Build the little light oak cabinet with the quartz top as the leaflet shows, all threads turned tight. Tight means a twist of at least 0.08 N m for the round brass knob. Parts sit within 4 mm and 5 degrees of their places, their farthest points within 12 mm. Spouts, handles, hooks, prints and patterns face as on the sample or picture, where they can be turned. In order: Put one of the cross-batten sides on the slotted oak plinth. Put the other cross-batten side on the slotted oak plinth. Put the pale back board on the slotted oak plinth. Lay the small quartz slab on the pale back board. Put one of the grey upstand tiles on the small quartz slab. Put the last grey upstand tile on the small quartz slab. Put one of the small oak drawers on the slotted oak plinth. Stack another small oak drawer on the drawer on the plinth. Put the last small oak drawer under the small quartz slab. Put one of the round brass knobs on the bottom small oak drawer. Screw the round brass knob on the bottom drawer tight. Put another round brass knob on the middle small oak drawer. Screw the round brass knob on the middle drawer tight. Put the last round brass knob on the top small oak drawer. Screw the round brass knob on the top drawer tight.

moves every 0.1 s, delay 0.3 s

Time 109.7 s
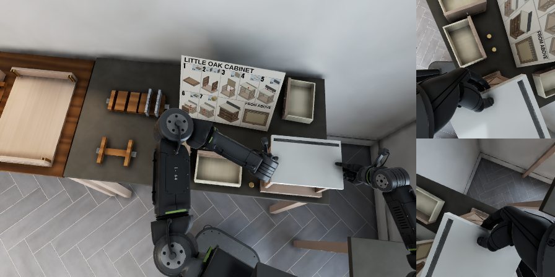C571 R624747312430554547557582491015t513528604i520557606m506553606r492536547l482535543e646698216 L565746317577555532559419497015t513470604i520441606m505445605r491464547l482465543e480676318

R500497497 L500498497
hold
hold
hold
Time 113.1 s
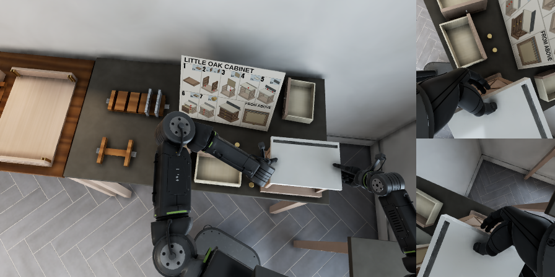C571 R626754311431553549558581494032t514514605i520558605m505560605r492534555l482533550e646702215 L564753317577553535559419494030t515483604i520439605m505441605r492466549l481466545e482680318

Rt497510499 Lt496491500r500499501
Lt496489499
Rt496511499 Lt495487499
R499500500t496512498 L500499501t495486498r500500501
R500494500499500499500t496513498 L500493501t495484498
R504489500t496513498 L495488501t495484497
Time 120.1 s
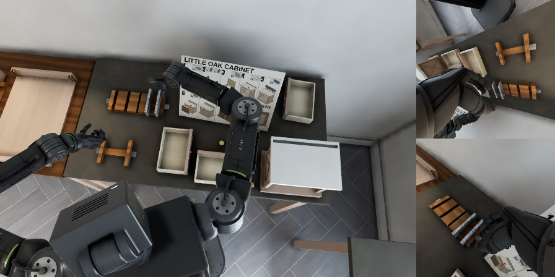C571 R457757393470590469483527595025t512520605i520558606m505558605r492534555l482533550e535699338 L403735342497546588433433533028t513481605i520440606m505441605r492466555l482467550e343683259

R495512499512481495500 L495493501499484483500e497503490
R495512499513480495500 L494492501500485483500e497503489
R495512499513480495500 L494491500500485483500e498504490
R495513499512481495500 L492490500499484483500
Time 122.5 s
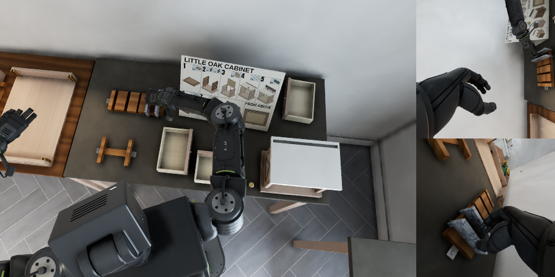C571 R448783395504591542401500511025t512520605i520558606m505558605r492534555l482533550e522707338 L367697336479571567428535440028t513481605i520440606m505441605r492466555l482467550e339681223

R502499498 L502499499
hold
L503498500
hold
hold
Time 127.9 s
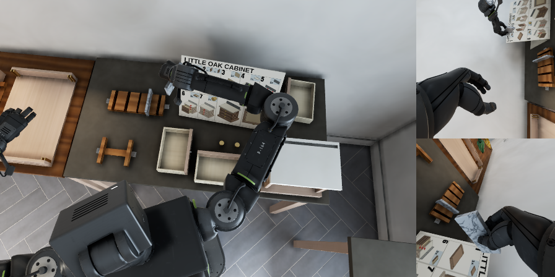C571 R474725389519591538411500546006t512530604i520548606m506549605r492535547l482535543e555680332 L367697337479571567428535440028t513481605i520440606m505441605r492466555l482467550e339681223

B500501456
B500501446
R501499499 B500500437
B500501429
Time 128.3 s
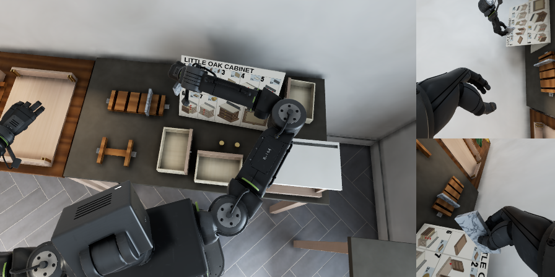C571 R485725388522590536414500552006t512530604i520548606m506549605r492535547l482535543e560680327 L374697343484571568424535446028t513481605i520440606m505441605r492466555l482467550e339681230

B500501423
Rt504519493i499489496m498490495r499501500 B500501419
B501501417
B501501417
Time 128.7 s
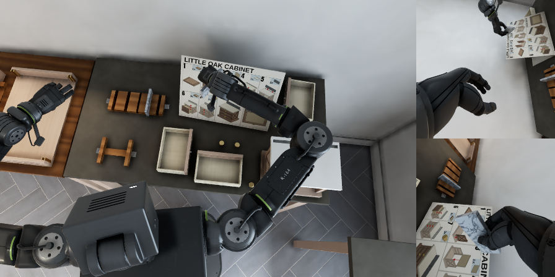C571 R513725383528591532425500567006t512530604i520548606m506549605r492535547l482535543e575680310 L396697359497571570415535460028t513481605i520440606m505441605r492466555l482467550e340681253

Ri497490496m500492496 B500502418
B500501420
B500501425
B500501431
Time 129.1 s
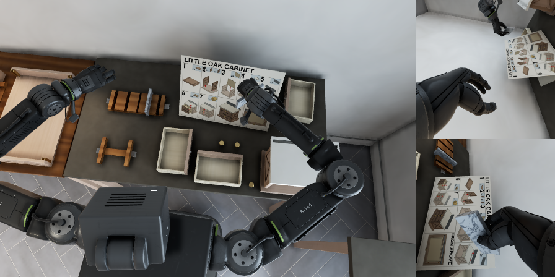C571 R547725369535591524443500582006t513529605i522548606m504548605r491536547l482535543e589680284 L428697374513571569408535481028t513481605i520440606m505441605r492466555l482467550e348681283

B500501439
Rt501519493i498489496 B500501448
B500500458
B500500469
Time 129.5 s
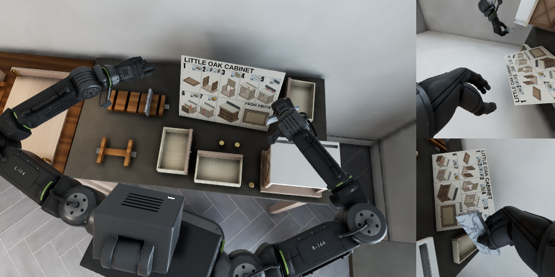C571 R573725350539591516462500592006t513530605i520548606m504548605r491536547l482535543e597680257 L458697379527571565406535501028t513481605i520440606m505441605r492466555l482467550e361681308

B500500481
hold
hold
hold
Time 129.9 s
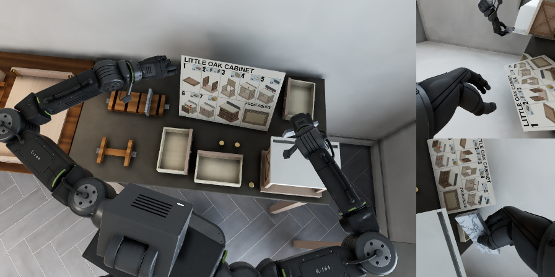C571 R585725338541591512472500596006t513530605i521548606m504548605r491536547l482535543e599680241 L474697380535571561407535511028t513481605i520440606m505441605r492466555l482467550e371681321

hold
hold
hold
R509504497501504500500
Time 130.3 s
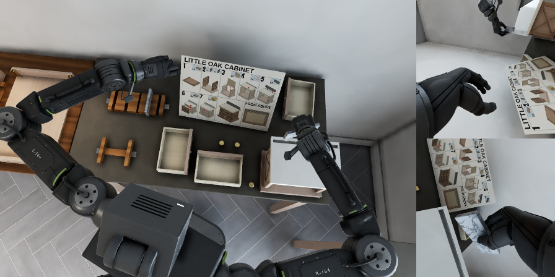C571 R586725337541591512473500596006t513530605i521548606m504548605r491536547l482535543e599680239 L475697380535571561407535512028t513481605i520440606m505441605r492466555l482467550e372681323

R518509495501508500500
R530516492502513500500
R539520490502517501500
R545523489503520501500
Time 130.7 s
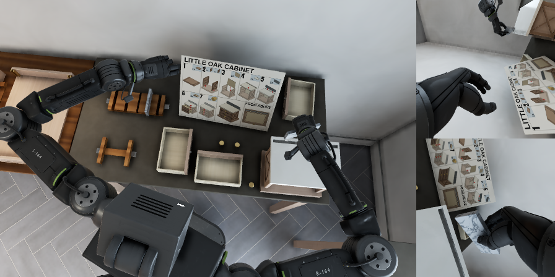C571 R587725337541590511475500597006t513530605i521548606m504548605r491536547l482535543e599680239 L475697380535571561407535512028t513481605i520440606m505441605r492466555l482467550e372681323

R546524489502520501500
R540521491502517500500
R532516492502514499500
R519509495
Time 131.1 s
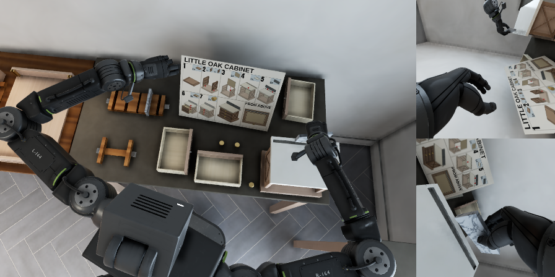C571 R601733334542591505494497600006t513530605i521548606m504548605r491536547l482535543e600684236 L475697380535571561407535512028t513481605i520440606m505441605r492466555l482467550e372681323

hold
R501500498500501500500
hold
hold
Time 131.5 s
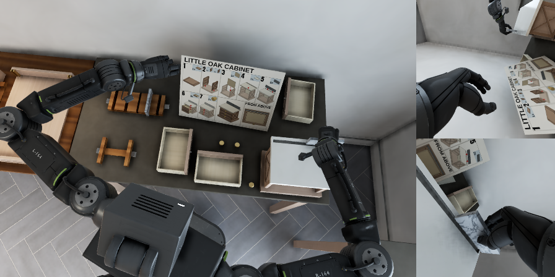C571 R611738332542591500509495599006t513530605i521548606m504548605r491536547l482535543e600687235 L475697380535571561407535512028t513481605i520440606m505441605r492466555l482467550e372681323

hold
R499503499501500501500
R498507499501501501500
R498509499
R499508499e499502505
R501506499e500498502
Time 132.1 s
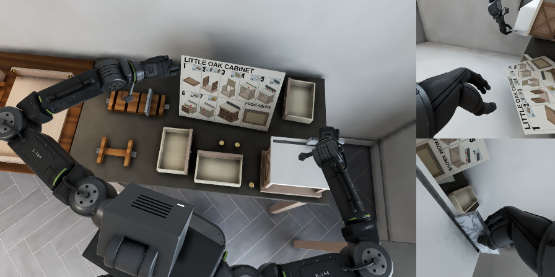C571 R611738332542591500510495599006t513530605i521548606m504548605r491536547l482535543e600687235 L475697380535571561407535512028t513481605i520440606m505441605r492466555l482467550e372681323

R502504498e500498501
hold
Rt501519492i497489495
hold
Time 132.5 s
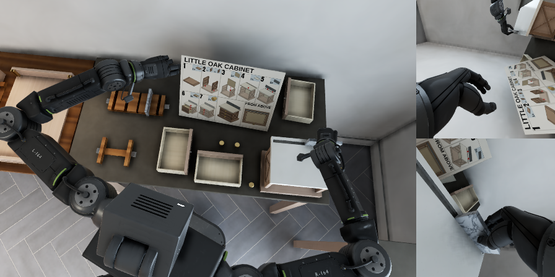C571 R611742332541591500511495599006t513530605i521548606m504548605r491536547l482535543e600688235 L475697380535571561407535512028t513481605i520440606m505441605r492466555l482467550e372681323

R500499499
hold
hold
Rt501515495i497492497m500494497
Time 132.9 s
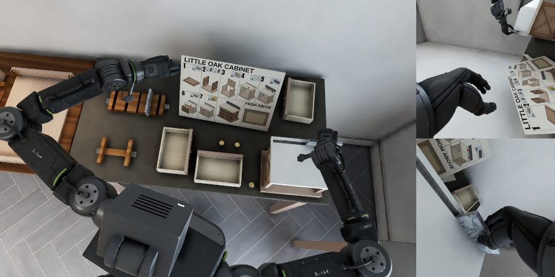C571 R612743332541591500511495599006t513530605i521548606m504548605r491536547l482535543e600688235 L475697380535571561407535512028t513481605i520440606m505441605r492466555l482467550e372681323

Rt500505499i499497499m500498499
Rt500499500i500501500m500501500
Rt500499500i501501500m500501500
Rt500499500i500502500m500502500
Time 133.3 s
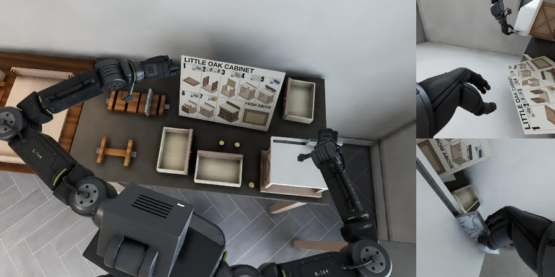C571 R612743332541591500511495599006t512529605i521548606m504549605r491536547l482535543e600688235 L475697380535571561407535512028t513481605i520440606m505441605r492466555l482467550e372681323

Rt500498500i500502500m500502500
Rt500495500i500507500m500505500r500499501l500500501
Rt500493500i500508500m500508500r500500503l500500502
Ri499507500m501506500r500500504l500499502
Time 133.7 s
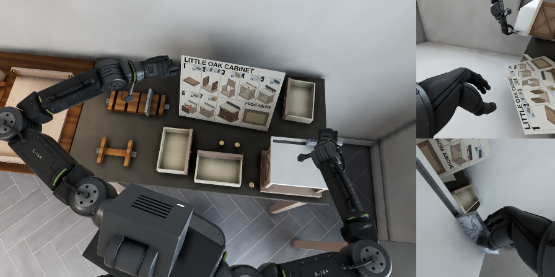C571 R612742332541591500511495599010t512527605i521550606m504551605r491536547l482535543e600688235 L475697380535571561407535512028t513481605i520440606m505441605r492466555l482467550e372681323

Rr500499502l501498505
Rr500498504l500499503
hold
Rr500499504l500500501
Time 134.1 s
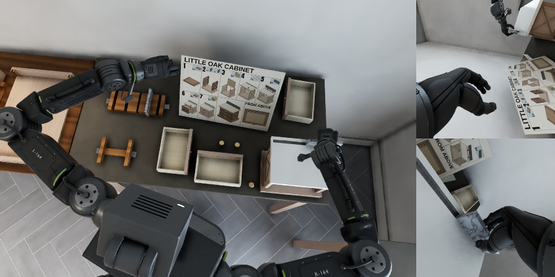C571 R612742332541591500511495599024t512521605i521558606m505558605r491536550l481534545e600688235 L475697380535571561407535512028t513481605i520440606m505441605r492466555l482467550e372681323

Rr500500502l501500501
R499497499r500500502
R499487499l500500501
R499475499l500500501
R497466499
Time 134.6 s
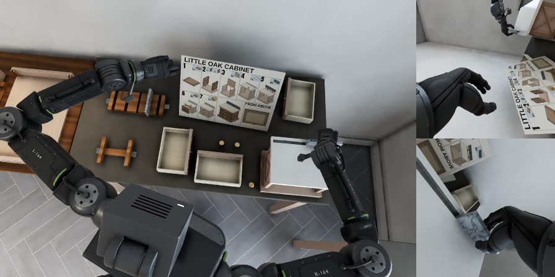C571 R612742332541591500511495599025t512520605i520559606m505558605r491534555l482533548e600688235 L475697380535571561407535512028t513481605i520440606m505441605r492466555l482467550e372681323

R496465498
R496475498
hold
R499496499
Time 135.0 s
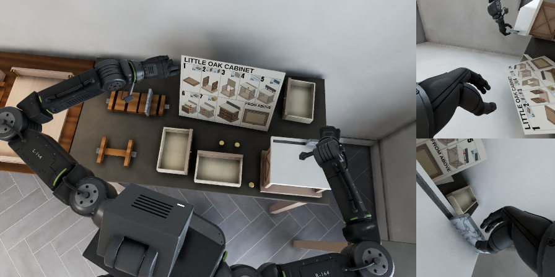C571 R611736332541591500511495599025t512520605i520559606m505558605r491534556l482533549e600685234 L475697380535571561407535512028t513481605i520440606m505441605r492466555l482467550e372681323

hold
hold
hold
B500501506
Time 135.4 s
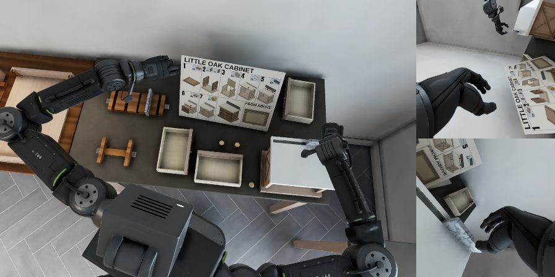C571 R610730332541591500511495599025t512520605i520559606m505558605r491534556l482533549e600683234 L475697380535571561407535512028t513481605i520440606m505441605r492466555l482467550e373681323

B500502516
B500504528
B500505540
B500506550
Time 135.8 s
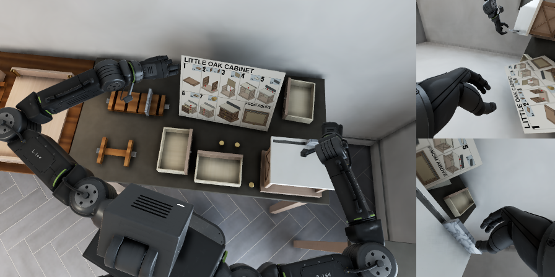C571 R609730333541591501510495599025t512520605i520559606m505558605r491534556l482533549e600683235 L473697380534571561407535511028t513481605i520440606m505441605r492466555l482467550e372681322

B500507560
B499509567
B499510574
B499510579
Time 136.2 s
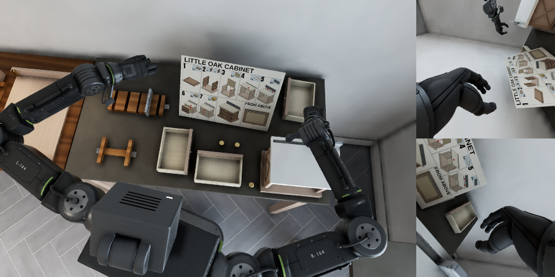C571 R594730350541591506498495600025t512520605i520559606m505558605r491534556l482533549e597683249 L454697380527571565406535500028t513481605i520440606m505441605r492466555l482467550e362681312

B500510582
B500511583
B499511582
B499511580
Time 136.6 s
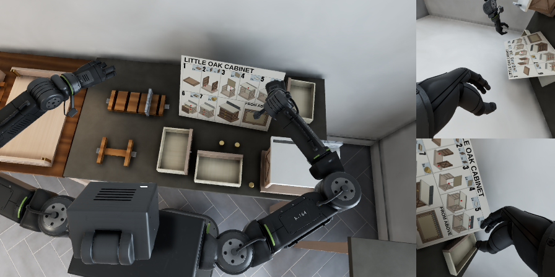C571 R567730373539591513480495598025t512520605i520559606m505558605r491534556l482533549e588683276 L424697376514571569408535483028t513481605i520440606m505441605r492466555l482467550e344681290

B499510576
B500509570
B500508563
B500507554
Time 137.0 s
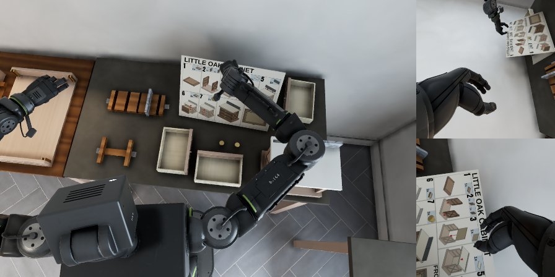C571 R523730395534591523455495589025t512520605i520559606m505558605r491534556l482533549e570683305 L383697361496571570416535459028t513481605i520440606m505441605r492466555l482467550e330681261

B499505544
B499504532
B500503520
B501501509
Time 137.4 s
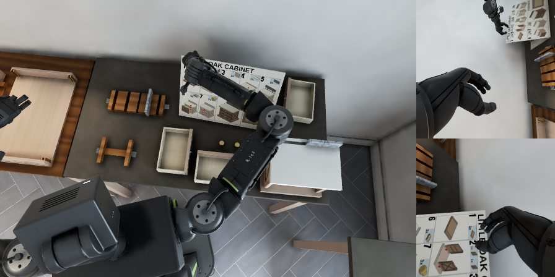C571 R491730403530591528440495580025t512520605i520559606m505558605r491534556l482533549e552683323 L359697346484571568424535445028t513481605i520440606m505441605r492466555l482467550e324681236

hold
hold
hold
hold
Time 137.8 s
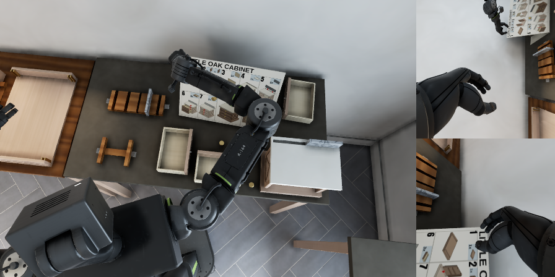C571 R481730404529591530436495577025t512520605i520559606m505558605r491534556l482533549e545683329 L353697340480571568427536442028t513481605i520440606m505441605r492466555l482467550e323681227

hold
hold
hold
hold
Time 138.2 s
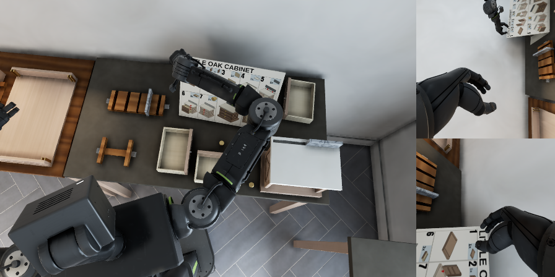C571 R482730405528591530436495577025t512520605i520559606m505558605r491534556l482533549e545683329 L353697341480571568427535442028t513481605i520440606m505441605r492466555l482467550e323681227

hold
hold
hold
R493508497502496499500e496500503 Le500495501
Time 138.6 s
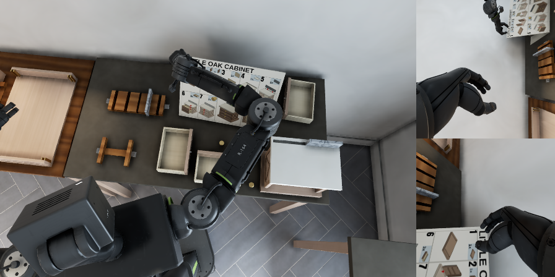C571 R482730405528591530436495577025t512520605i520559606m505558605r491534556l482533549e545683329 L353697341480571568427535442028t513481605i520440606m505441605r492466555l482467550e323681227

R484519495503492498500
R472534492505487496500
R465544490507483495500
R459549489508480494500
R458551489509479494500
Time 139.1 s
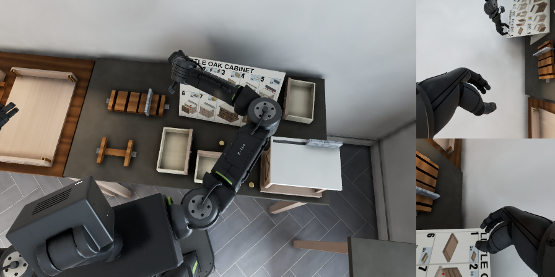C571 R480732404528590532433494574025t512520605i520559606m505558605r491534556l482533549e544683330 L353696340480571568427535442028t513481605i520440606m505441605r492466555l482467550e323680227

R457551489508479494500
R458552488508479494500e470528509
R458552488508479495500e468529507
R458552489509479495500
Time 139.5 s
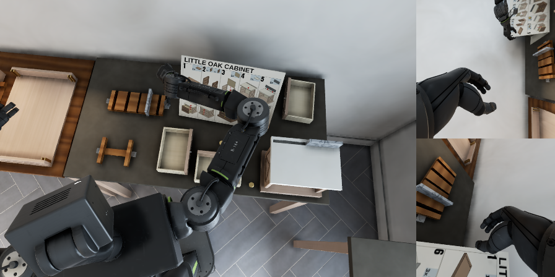C571 R467748402526585546419494558025t512520605i520559606m505558605r491534556l482533549e538691333 L353697341480571567427535442028t513481605i520440606m505441605r492466555l482467550e323680227

R458551489509479495500
R460549490509480494500
R466543491507482495500
R473534493506486496500
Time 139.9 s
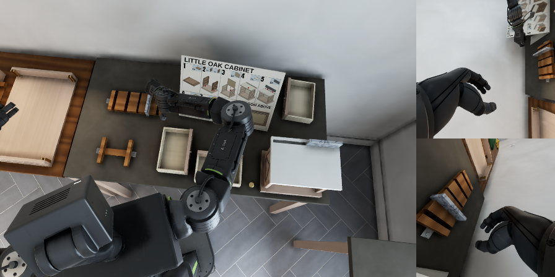C571 R451766399519579559407495536026t512520605i520559606m505558605r491534556l482533549e527701336 L353697341480571568427535442028t513481605i520440606m505441605r492466555l482467550e323680227

R484520495504491498500
hold
hold
hold
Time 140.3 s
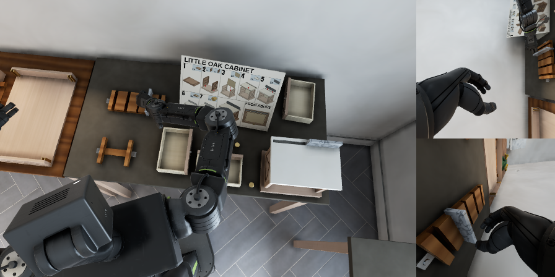C571 R438781396510572569401500514026t512520605i520559606m505558605r491534556l482533549e516712335 L353697341480571567427535442028t513481605i520440606m505441605r492466555l482467550e323680227

hold
R502509503499500501500
R502518507
R503526509
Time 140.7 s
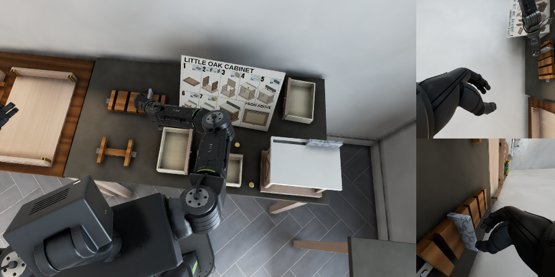C571 R436784396508570571401500511026t512520605i520559606m505558605r491534556l482533549e514714335 L353697340480571568427535442028t513481605i520440606m505441605r492466555l482467550e323680227

R503526508
R502518504
hold
hold
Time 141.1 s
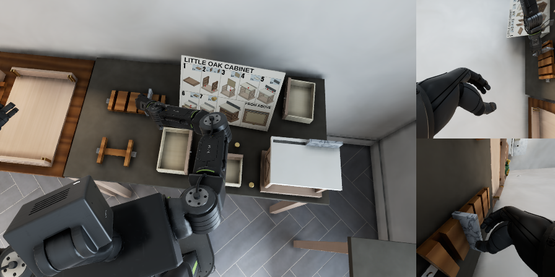C571 R437789398507571570401499511026t512520605i520559606m505558605r491534556l482533549e511717333 L353697340480571568427535442028t513481605i520440606m505441605r492466555l482467550e323680227

hold
Rt500504500i500495500m500497500l501499501
Rt500507500i500493500m500495500
Ri500493500m500495500
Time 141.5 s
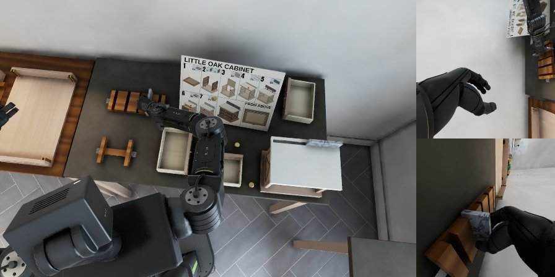C571 R437793399507571570401499511026t512520605i520559606m505558605r491534556l482533549e509721332 L353697340480571568427535442028t513481605i520440606m505441605r492466555l482467550e323680227

Rt500506500i500493500m500495500
Rt500506500i500493500m500495500
Rt500506500i500493500m500495500
Rt500501500i499497499m500495500
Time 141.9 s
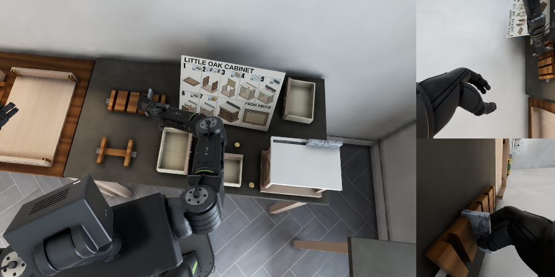C571 R437793399507571570401499511014t512526605i520552606m505553605r491534556l482532550e509721332 L353697341480571568427535442028t513481605i520440606m505441605r492466555l482467550e323680227

Rt500503499i499496499m500498500
R502500500t501512496i498492497m500497498r500500499l500500499
Rt502520493i498489496m500495496r500500497l500500498
R502498500t503524490i497486495m499492495
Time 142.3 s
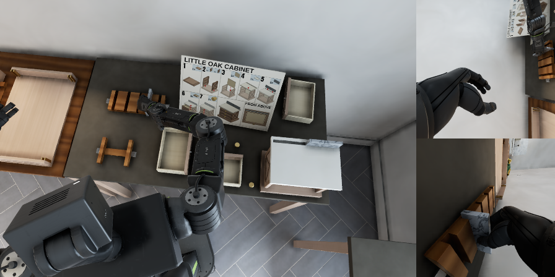C571 R437793399507571570401499511008t512528606i521548607m505549606r491534556l482532550e509721332 L353697340480571568427535442028t513481605i520440606m505441605r492466555l482467550e323680227

R501489499t503523491m499491496l501500498
R502477498500501501500t502522491r500500498l501501498
R507464491500503501500r500500498e521475510
R513456483500505500500r500500498l500500498
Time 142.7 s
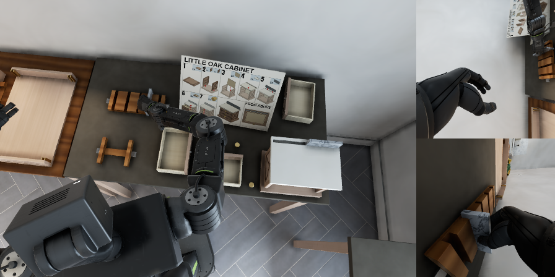C571 R437793399507571570401499511006t512530605i521548607m505549605r491533553l482533548e509721332 L353697341480571568427535442028t513481605i520440606m505441605r492466555l482467550e323680227

R519451475500507500500
R521450470500508500500r500500498l500500498
R522451469500509500500
R521453470500509500500
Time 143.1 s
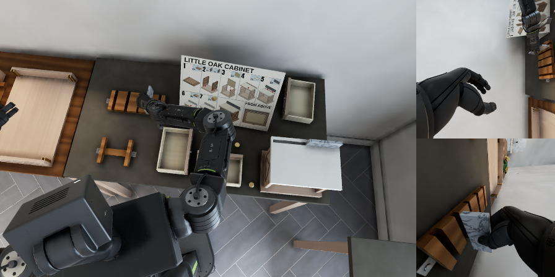C571 R439781396509571570401499515005t511530605i521547607m505549605r492533551l482533546e515714334 L353697341481571568427535442028t513481605i520440606m505441605r492466555l482467550e323680227

R519459475500508500500t504522491r500501498l500501498
R515468479500506500500e517484498
R509480487500504499500
hold
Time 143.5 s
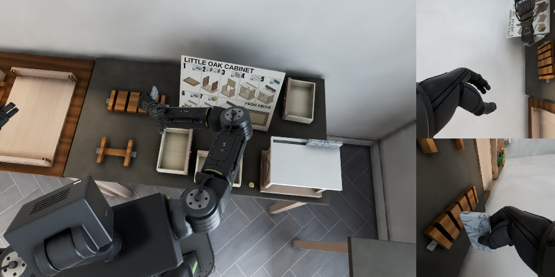C571 R447765386516571568403499525005t511530605i521547607m505549606r492533550l482533545e528706334 L353697340480571568427535442028t513481605i520440606m505441605r492466555l482467550e323680227

Rr500501499l500501500
R501499499
hold
hold
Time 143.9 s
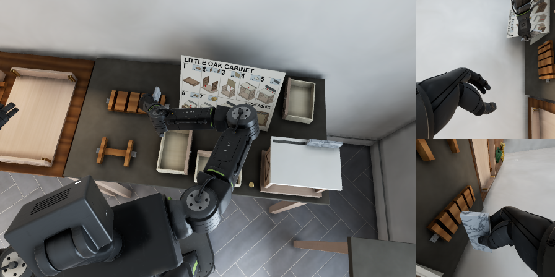C571 R450759382520571567404499529005t511530605i521547607m505549606r492534548l482534543e533701333 L353697340480571568427535442028t513481605i520440606m505441605r492466555l482467550e323680227

B498501494
B496502484
B493504472
B490505461
B486507450
